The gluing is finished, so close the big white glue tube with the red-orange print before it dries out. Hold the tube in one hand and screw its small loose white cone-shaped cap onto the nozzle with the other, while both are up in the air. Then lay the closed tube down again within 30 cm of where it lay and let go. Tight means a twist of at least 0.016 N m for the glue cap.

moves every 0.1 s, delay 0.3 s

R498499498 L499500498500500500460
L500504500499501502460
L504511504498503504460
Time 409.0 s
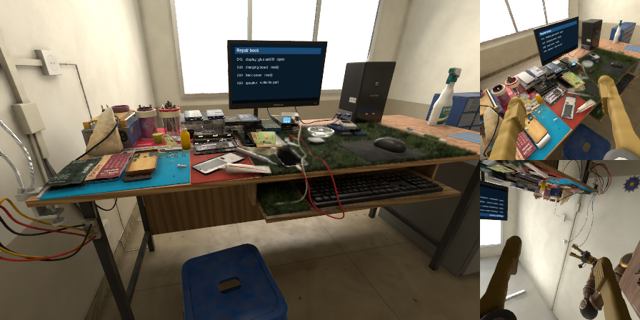C523 R571516284424507565435494424100e615449201 L446462346547529583588484455100e481412274

R500499499 L510523510497506508463
L517537518495510512500
L523549523493514516500
L527557526492517518500
L529561527492518518500
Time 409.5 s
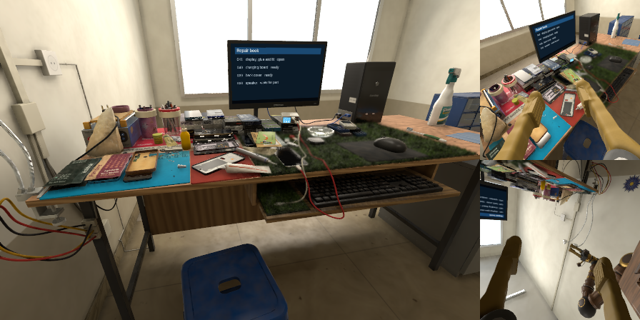C523 R571516284424507565435494424100e615449201 L449466348549533581587488452046e482414276

L530563528493519518500
L530563528493520518500
L530563528493521517500
L530563528493522516500
L529563528493523515500
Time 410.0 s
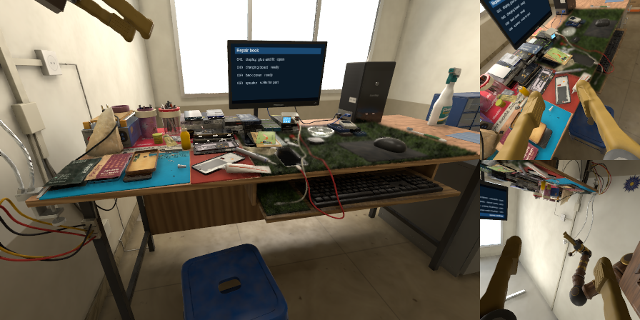C523 R571516284424507565435494424100e615449201 L460489360555554563574502433046e487425290

L530563528493523515500
L530562528493523514500
L530562527493524513500
L530562527493525512500
L529560527493524511500
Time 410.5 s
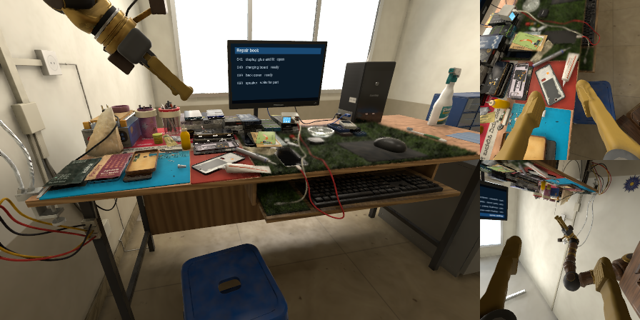C523 R571516284424507565435494424100e615449201 L473515372558572539549507413046e492442303

L528558526493524509500
L523549522494520507500
L517538516496516505500
L510524509498510504500
L505512504
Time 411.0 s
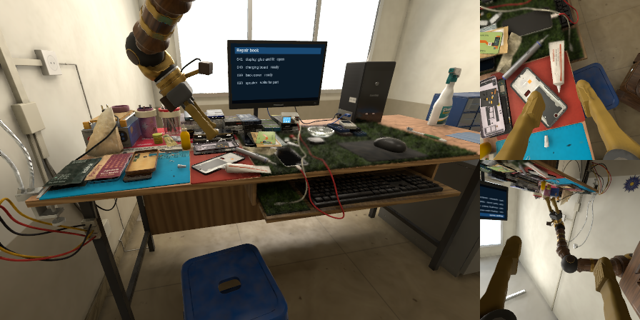C523 R571516284424507565435494424100e614449201 L485540383555583510516502401046e490462314

hold
hold
hold
hold
hold
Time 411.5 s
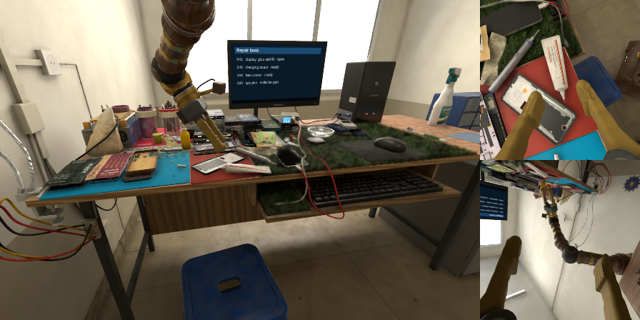C523 R571516284424507565435494424100e614449201 L489548387552586502504499400046e485472318

hold
L499498497
L499497497
hold
hold
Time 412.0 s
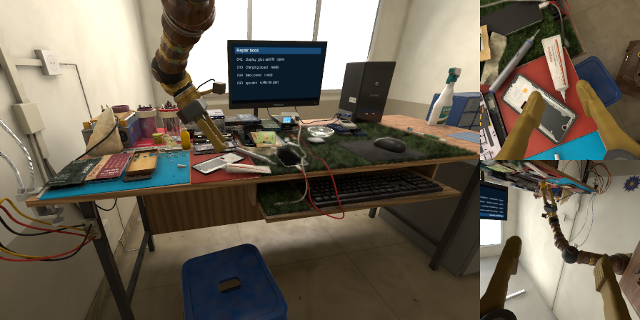C523 R571516284424507565435494424100e615449201 L489548387552586502504500400046e485472318

hold
L500500498
L502504498
L506510498
L511520499
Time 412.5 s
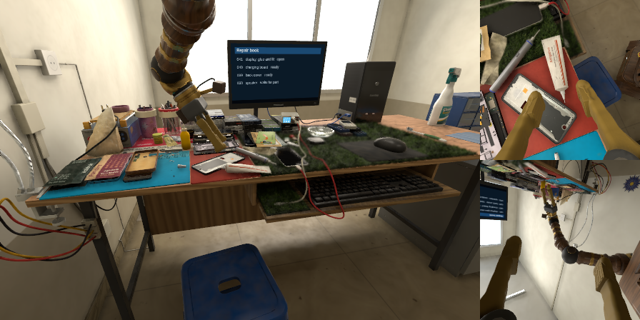C523 R571516284424507565435494424100e615449201 L489548387552586502504500400046e486471318

L516528500500501499500
L519533500
L519533500
L516528499
L513522498
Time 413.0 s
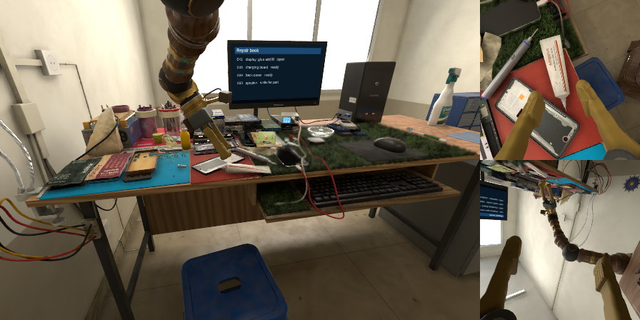C523 R571516284424507565435494424100e615449201 L493555387552585501504499400046e486475319

L509515498
L506509498
L502505498
L500502497
hold
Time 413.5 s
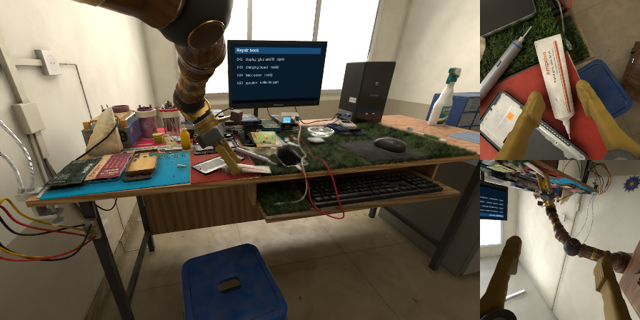C523 R571516284424507565435494424100e615449201 L499565388552585501503499400046e485483319

hold
hold
L499498497500500500483
hold
hold
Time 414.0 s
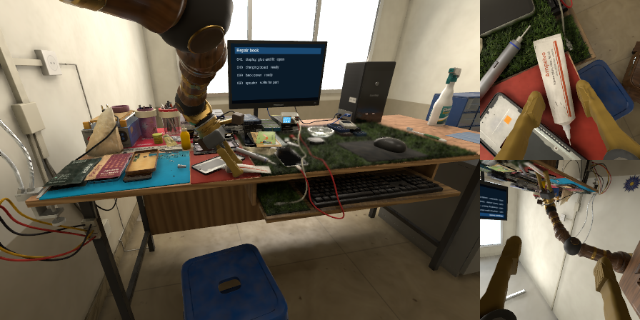C523 R571516284424507565435494424100e614449201 L500566388552585501503500400046e485484319

hold
hold
hold
hold
hold
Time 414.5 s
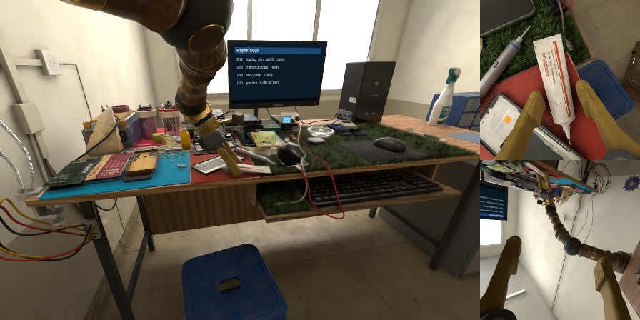C523 R571516284424507565435494424100e615449201 L500566388552585501503499400033e485484319

hold
hold
hold
L498492498
L499484497
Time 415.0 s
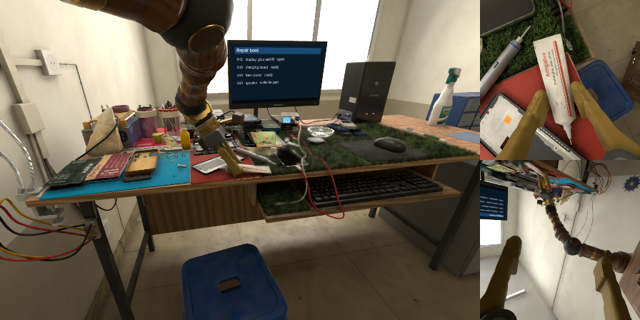C523 R571516284424507565435494424100e614449201 L500566388552585501503499400031e485484319

R497499500501499500500 L500470494499500500500
R495499502503498499460 L501460488497500500500
R489500508507495498460 L505453475492500501500
R483500514511492498460 L507452461486501501500
R477500520516489497460 L511452446480501502500
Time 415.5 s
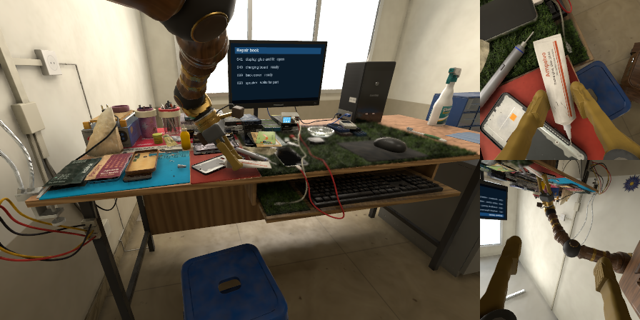C523 R570516284424506564435494424100e615449202 L500561387552585501503499400031e486481318

R473500524519487497471 L512454437476502503500e517482484
R470500526521487498500 L513455430474502504500e515477483
R469500527522487498500 L514455428473502505500e508467484
R469500527522487499500 L514455427473502506500e499456486
R469500527523487499500 L514454427473503507500e491451488
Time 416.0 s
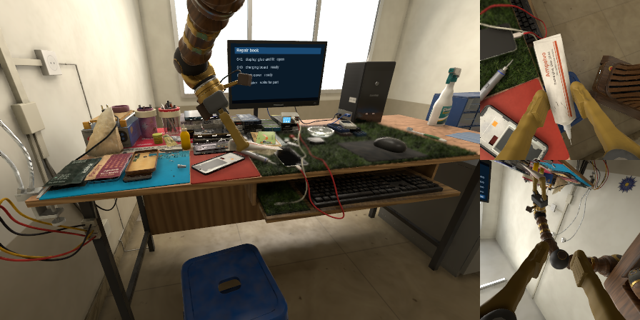C523 R563516292416498554446511416032e614455211 L504542370550585482503478403031e495468311

R469500528523488501500 L513454427473504507500e485451489
R469500527523489501500 L514453427473504508500e481455490
R470500527523490502500 L513454429474504508500e479460492
R472499524522491502500 L512457434476504508500e478467494
R477499519518493502500 L510464446481504507500e480477499
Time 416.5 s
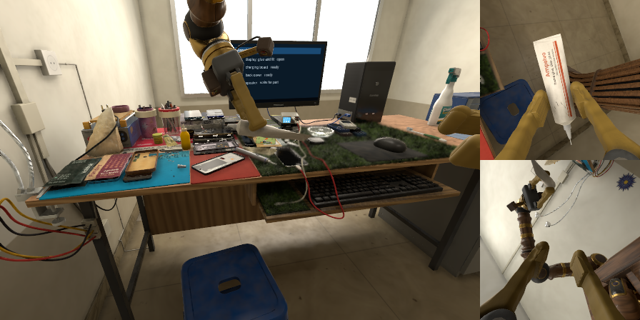C523 R551516303407485534463539416032e608467229 L509525342543576452504445417031e497447301

R482499513513495502500 L507473459486504506500e484488504
R489499507 L504483475491503503500e490498509
R494499502503499501500 Le495506512
hold
L500498497499500500500
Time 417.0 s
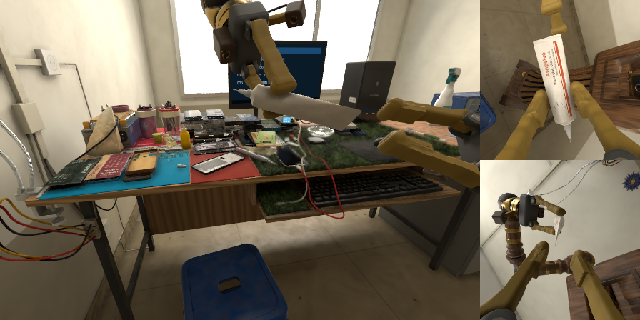C523 R542516312405476518471559424032e598478242 L514511320533564431508425434031e489429294

hold
hold
L499499498
hold
hold
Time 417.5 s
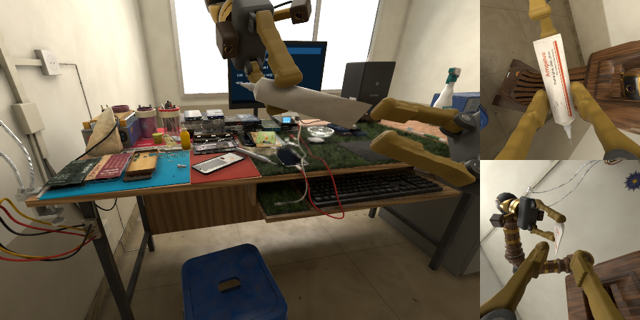C523 R541516313405475517471560425032e596480243 L514509318532562429508423436031e487428294

L498500498
R498498497
hold
L499499498
R499499498
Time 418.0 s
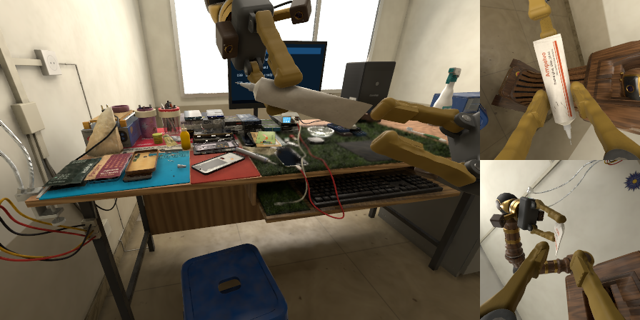C523 R541516313405475517471560425032e596480243 L514509318532562429508423436031e487428294

hold
L499499498
R497498499
R493497500501500500500
R486496502
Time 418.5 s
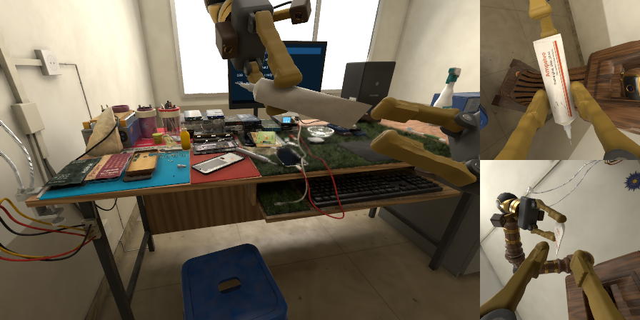C523 R541516313405475517471560425032e596480243 L514509318532562429508423436031e487428294

R479494503501499500500
R474493504
R471492504
R470492504
R471492503
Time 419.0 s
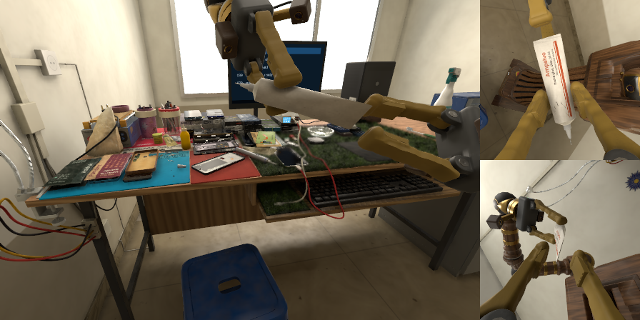C523 R537515314405474516471560426032e595479244 L514509318532562429508423436031e487428294

R475492503
R480494502
R487495500
R492497499
hold
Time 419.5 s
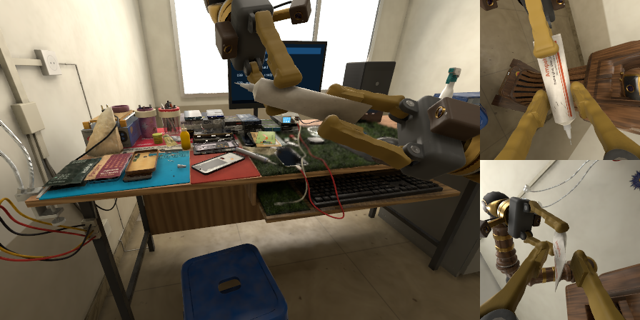C523 R526512316405474515472560425032e591478247 L514509318532562429508423436031e487428294

hold
hold
R499499498500500499478
hold
hold
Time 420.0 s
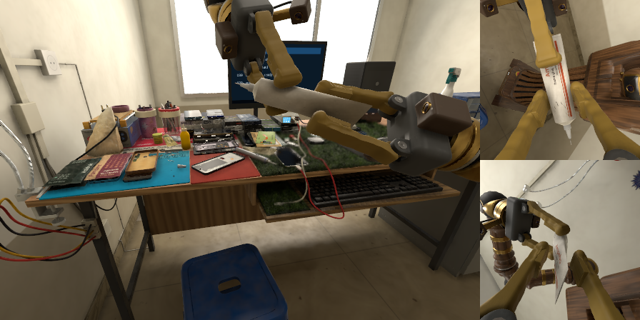C523 R523512317405475515472560426032e590477248 L514509318532562429508423436031e487428294

hold
R499499498500500500497
hold
hold
L499499498500500500515
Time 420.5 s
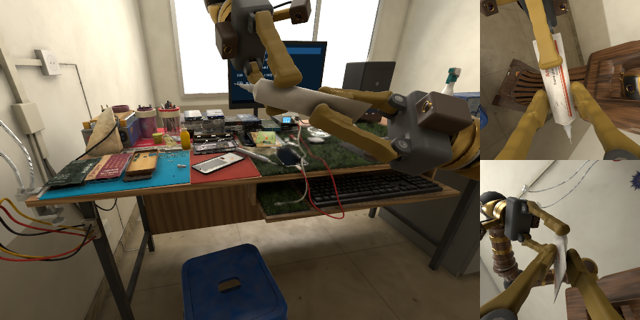C523 R523512317404475515472561426011e590477248 L514509318532562429508423436031e487428294

hold
hold
hold
L498497501
L495493506e490509520
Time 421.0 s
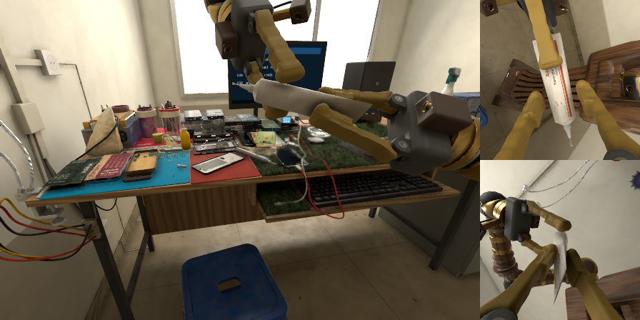C523 R523512317404475515472561425010e590477248 L514509318532562429508423436046e487428294

R500500499503502500500 L490489516500498503480e484509524
R500503500507504499500 L484487527500493508500
R502507503515508498500 L477493536499485517500
R504511506525513496500 L471505543498476528500
R505514508533518493500 L466518546498466537500
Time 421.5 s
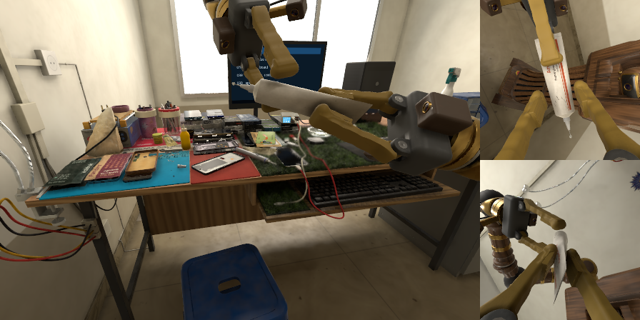C523 R523512317404475516472562427010e590477248 L512507321532563429510423437032e484427295

R506518510539521491500 L463527548498459542500
R507519511542523489500 L461532549499453544500
R507520511543523488500e496533499 L460535549500450544500
R508520511543524486500 L460536550501447542500
R508520511543524485500 L460536550503445540500
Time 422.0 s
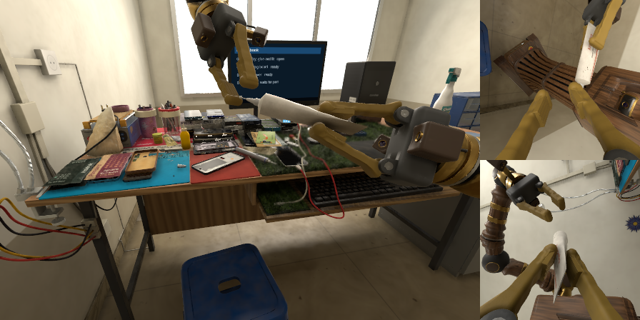C523 R525517320407475525466586463010e592483246 L501512339529574439563438454026e483432302

R507520511542524483500 L460536550504443537500
R507520511542524482500 L460536550505442535500
R508521511541525480500 L460536550506440531500
R508521511540525479500 L460535550508439529500
R508520511539525478500 L460535550510438526500
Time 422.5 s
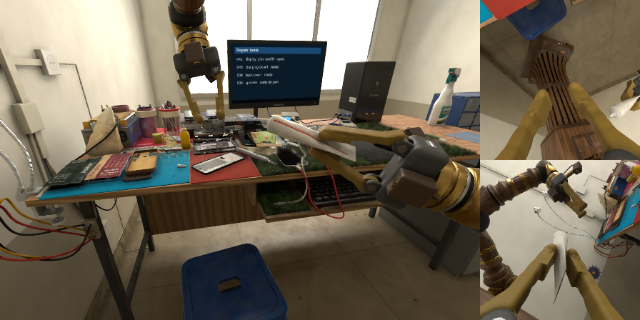C523 R528526326412473539484595528010e594493244 L485526360520589459597487519026e485445310

R507520511538525476500 L460535550511437523500
R507520510537524475500 L460534549512437519500
R508519510535524475500 L462533547513438516500
R507517508530521478500 L466528540513446512500
R505513506523517482500 L474522531511457508500
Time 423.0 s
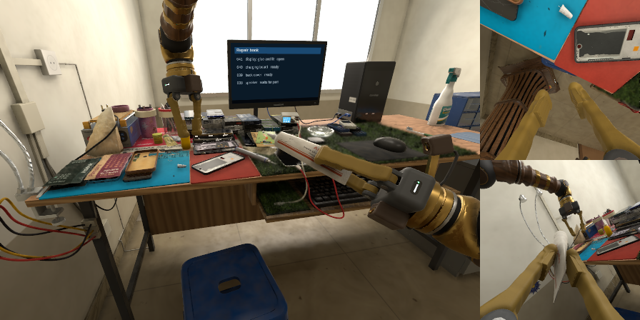C523 R532535331421473555531559575010e594507239 L468541383508598484541512590026e481463320

R503508503516511487500 L482514520508471505500
hold
L495503502503493501500
R499499498
hold
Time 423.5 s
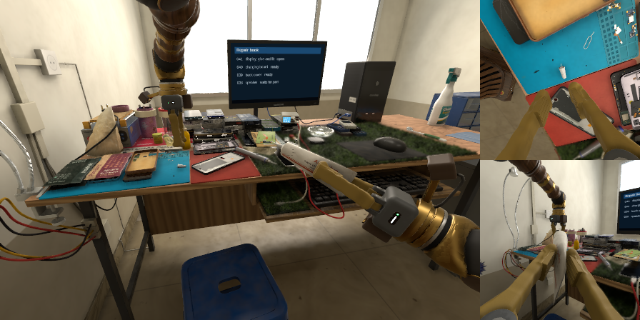C523 R534541334427473562558524578010e592514237 L458550396500600498486502599026e476473324

hold
hold
hold
L500498498
hold
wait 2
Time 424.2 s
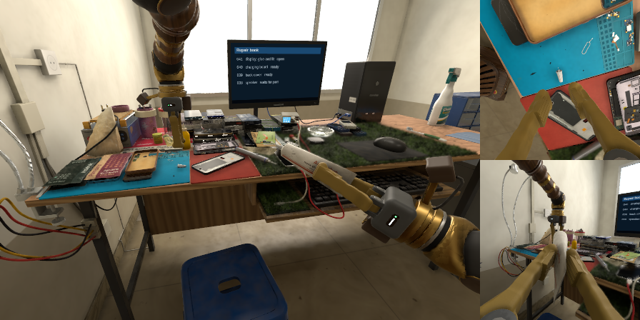C523 R534541335427473562558523578010e592514237 L457551396500600500484500599026e476473324

L499504497500501500500
L500511497500502500500
L500522496500504500500
L501531496500505500500
L501535495500505500500
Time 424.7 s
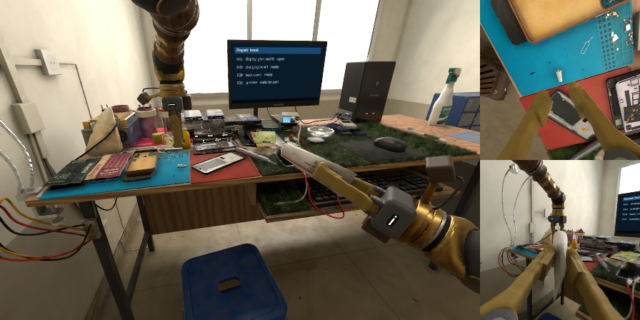C523 R534541335427473562558523578010e592514237 L458551397500600500484500599026e476473324

L501533496501505500500
L500527496
L500520496501502499500
L499514496
L499508496
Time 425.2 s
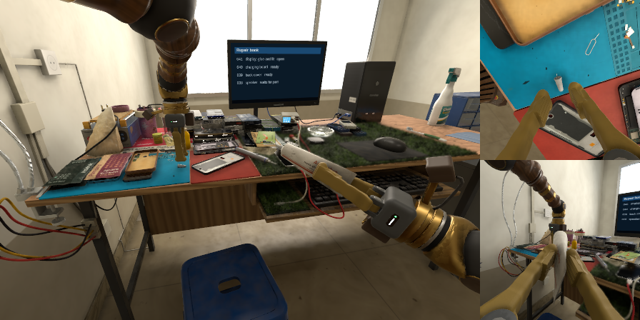C523 R534541335427473562558523578010e592514237 L458562397499600499490501599026e474481325

L499504496
hold
hold
L499502496500500500490
L499502496500500500490
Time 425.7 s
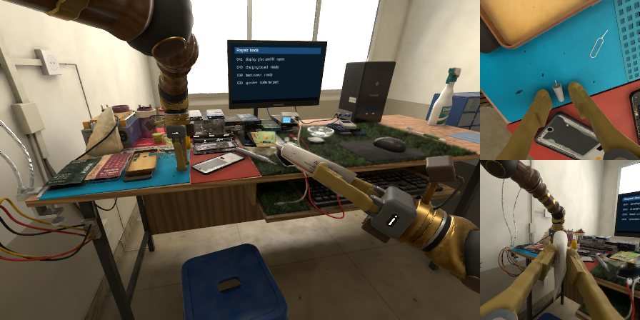C523 R534541335427473562558522578010e592514237 L458568397500600500492500600026e473485325

L499501496500500500490
L499501496500500500491
hold
hold
hold
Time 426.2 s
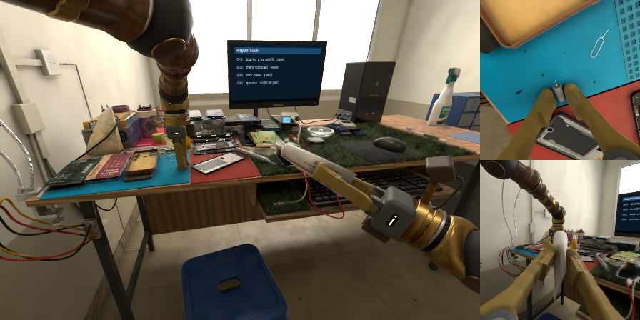C523 R534541335427472562558523578010e592514237 L458568397500600500492500600014e473485325

L499500496500500500497
hold
hold
L499493496
L500486496501499499500
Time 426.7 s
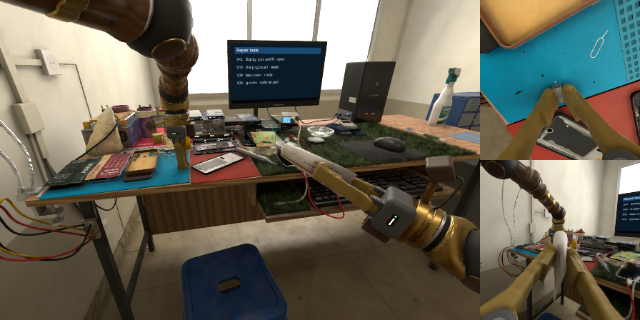C523 R534541335427472562558523578010e592514237 L458569397500600500492500600008e473485325

L503474494503495498500
Re489503507 L508467491506489495500e512477495
L516466486510480490500
L524470481513471485500
L529474476515464480500
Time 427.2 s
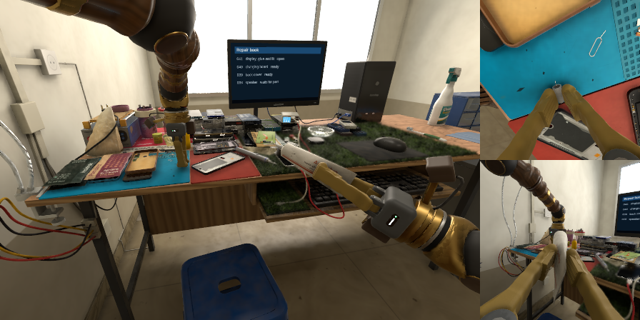C523 R534541335427473562558523578010e592514237 L459566396500600501490499600008e475482324

L532477474515460477500
L533478472514458473500
L533479471512459470500
L533479471510460467500
L533479471508462465500e512479481
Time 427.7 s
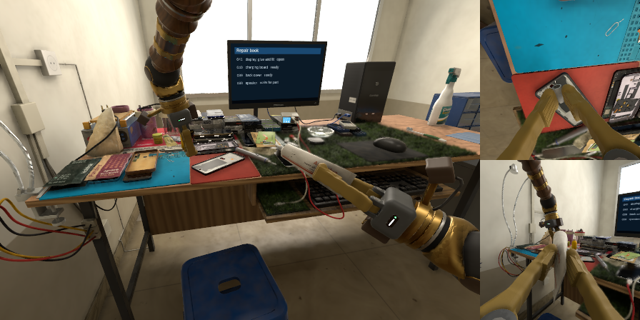C523 R534541335427472562558523578010e592514237 L468554390517596522452489587008e487463316

L533479471507464462500e507482485
L533479471506466460500e497481492
L533478471504469457500e492484497
L532478471503472455500
L533478471501475454500
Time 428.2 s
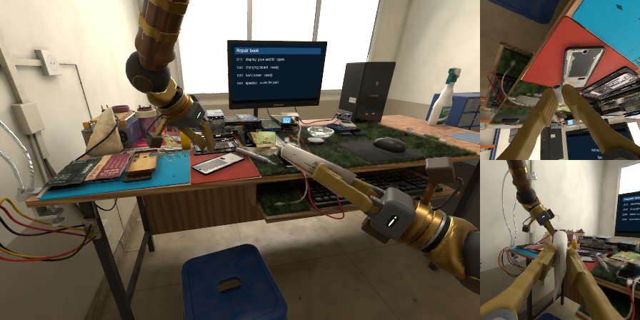C523 R534541335427472562558523578010e592514237 L483546379537578551412512547008e493449306

L533478471501478452500
L532478471500481452500
L532480471499485453500e488513518
Re489500509 L530484472499489461500e493517515
L529490474500493470500e500519512
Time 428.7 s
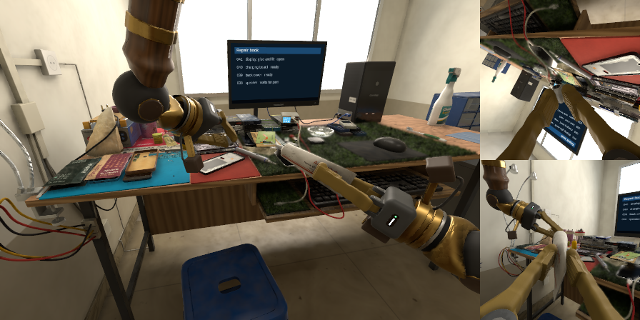C523 R534541335427472562558523578010e592514237 L497537368552547571424564513008e489442305

L523496478500496481500e505517507
L517501483
L510501489
hold
L502500497500501499500
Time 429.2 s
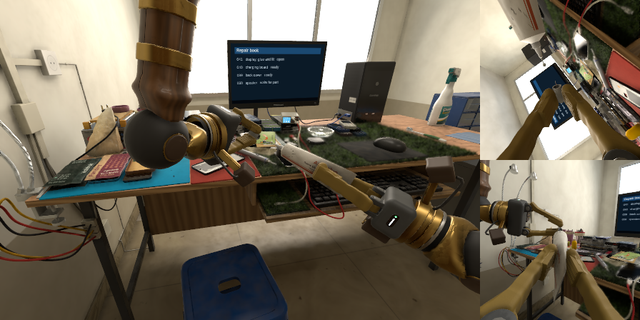C523 R534541335427472562558523578010e592513237 L509532357556520580463593503008e487446309

L500500498
hold
hold
hold
hold
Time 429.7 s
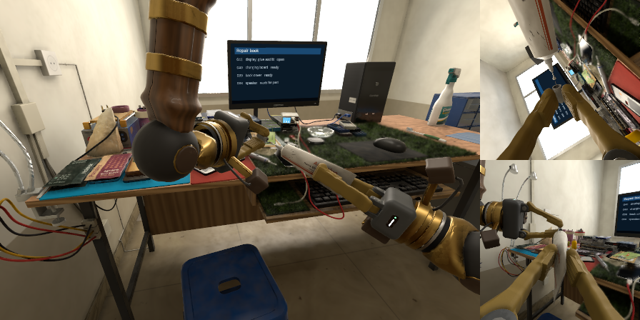C523 R534541335427473562558523578010e592513237 L512533355557518580467594503008e488447309

hold
hold
L499500498
L501501496
L503502494
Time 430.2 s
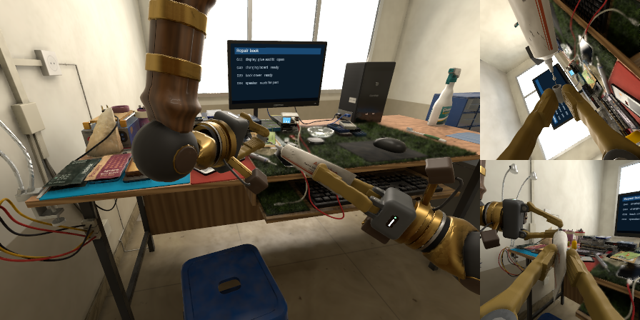C523 R534541335427473562558523578010e592513237 L512533355557518580467594503008e488448309

L506502492
L508503491
L509503490
L509504490
L509503490
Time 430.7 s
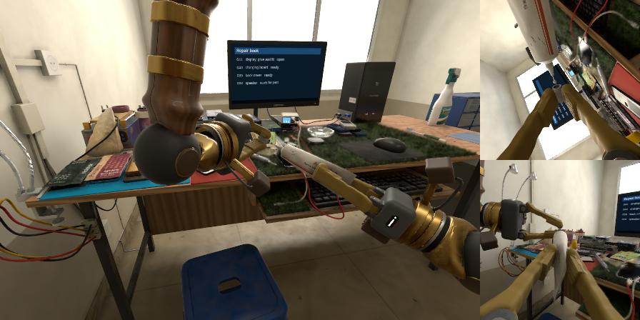C523 R534541335427473562558523578010e592513237 L513533354557518580467594503008e489448309

L508503491
L506502493500500499500
L504501495
L502501496
L501500497
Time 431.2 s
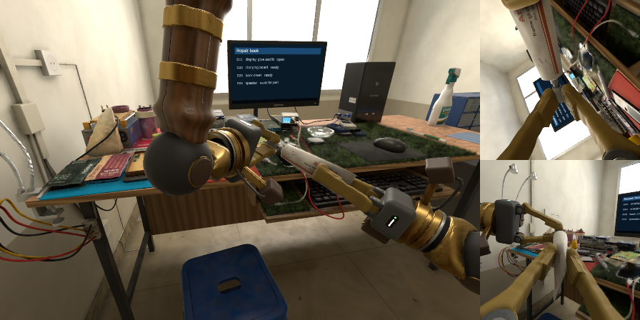C523 R534541335427473562558523578010e592513237 L517535350557518580467594503008e491450308

hold
hold
L500499498500500500516
hold
hold
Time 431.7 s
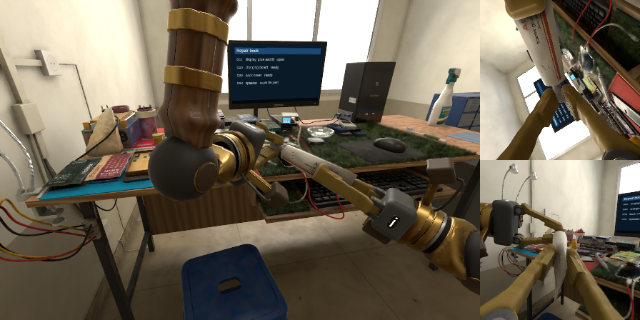C523 R535541334427473562558523578010e592513237 L518535350557517580468595503008e492450308

hold
L499500498500501500500
L499500498499504500500
L500500498497508500500
L501500499495515500500
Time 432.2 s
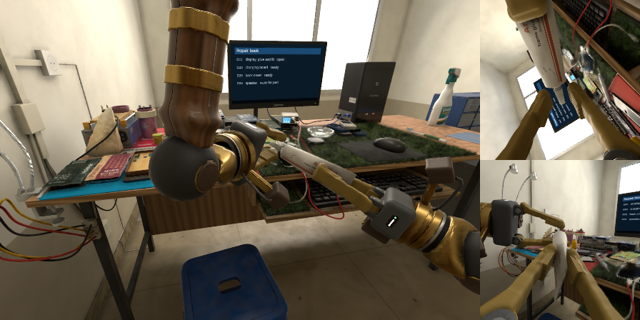C523 R534541335427473562558523578010e592513237 L518535349557517580468595503024e492450307

L502500499492522501500
L502500498490528501500e485494508
L501500497489532501500
L500501497489533501500
L500501496489534501500
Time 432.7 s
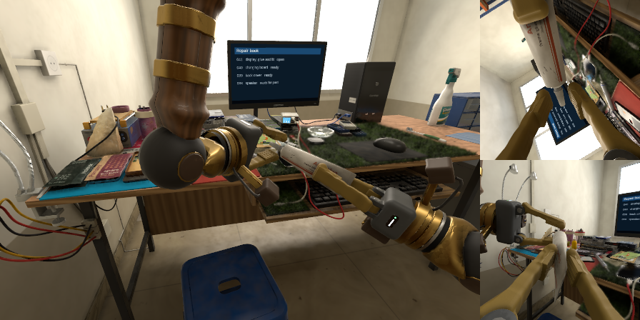C523 R534541335427473562558523578010e592513237 L519535349571522567468595503024e488447309

L499501496489534502500e487510514
L499501496488534502500e491515513
L498501495488534502500
L498500495488534502500
L497500495489534502500
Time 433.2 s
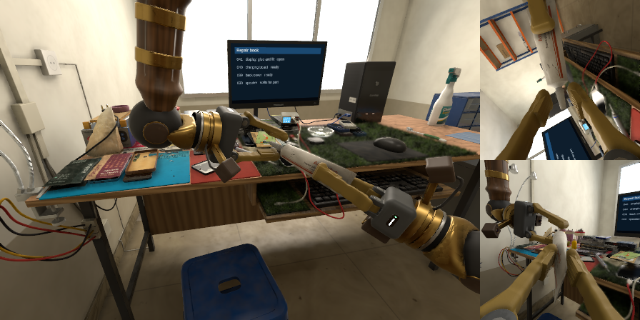C523 R534541335427473562558523578010e592513237 L520535349591529530469595503024e482446313

L497500495489534502500
L497500495489534501500
L497499495489534501500
L496499495493532500500
L496499495497528498500e489548516
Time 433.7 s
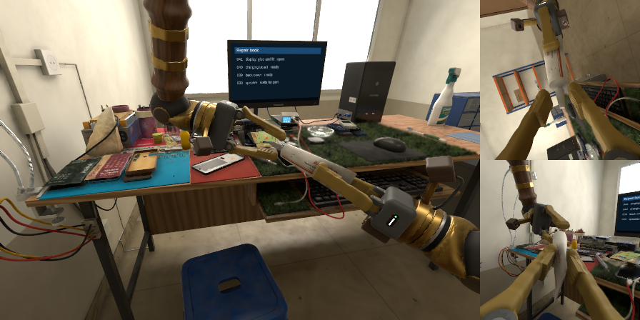C523 R534541335427473562558523578010e592513237 L520535348593532481468595503024e479452318

L496499496502521495500e488539512
L497499497505514494500e489531510
L498499497505507495500
L499499497503503497484
hold
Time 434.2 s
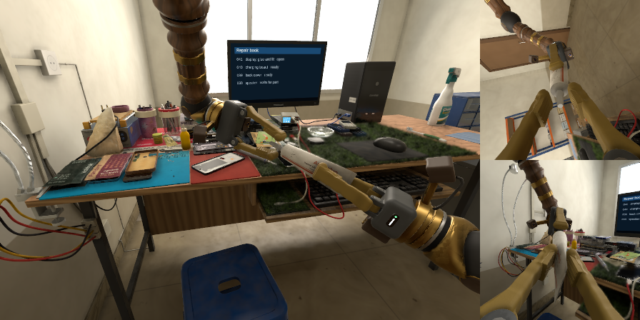C523 R534541335427473562558523578010e592513237 L519536347576528442471595507024e476465323

hold
hold
hold
hold
R499499498483494514500 L499499497517506486497
